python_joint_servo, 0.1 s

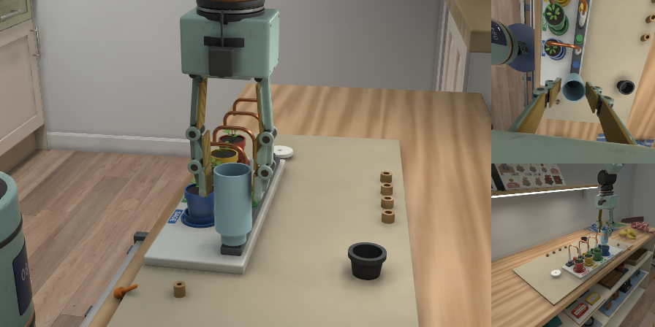R joints 34 16 124 1 40 -103, 492 -306 1001, 0 1 -100, 93 -37 -1, 65. Torso joints 31. Base. Camera 347 -1257 1412, 16 91 -37, 98 -17 -1
arm.servo_j([0.589, 0.279, 2.167, 0.011, 0.706, -1.792])
arm.gripper.move(0.065)
torso.move(0.031)
base.move(0.000, 0.000, 0.000)

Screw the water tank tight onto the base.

arm.servo_j([0.586, 0.281, 2.165, 0.004, 0.707, -2.159])
